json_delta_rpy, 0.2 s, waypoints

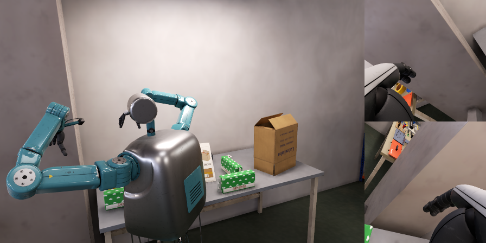R 384 -249 1282, 8 3 -100, 94 34 9, 96, tips 15 -12 123, 23 101 126, 7 106 126. L 386 241 1282, 8 -3 -100, -94 34 -9, 96, tips 15 36 107, 21 -130 107, 4 -131 108. Base. Camera -569 912 1607, 44 -87 -21, -89 -44 -5

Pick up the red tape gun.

{"right": {"position": {"x": 0.3, "y": -0.4, "z": 0.0}, "rotation": {"roll": 0.2, "pitch": 0.1, "yaw": 0.5}, "thumb": {"thumb_x": -0.1, "thumb_y": -0.2, "thumb_z": 0.6}, "index": {"index_x": 0.3, "index_y": 4.3, "index_z": -1.7}, "middle": {"middle_x": 0.0, "middle_y": 0.2, "middle_z": 0.0}}, "left": {"position": {"x": -0.1, "y": -0.5, "z": 0.1}, "rotation": {"roll": 0.0, "pitch": 0.2, "yaw": -0.2}, "thumb": {"thumb_x": 0.0, "thumb_y": 0.3, "thumb_z": 0.4}, "index": {"index_x": 0.0, "index_y": 0.0, "index_z": 0.1}, "middle": {"middle_x": -0.1, "middle_y": 0.0, "middle_z": 0.1}}, "base": {"forward": 71.5, "left": 88.5, "turn_left": 1.6}}
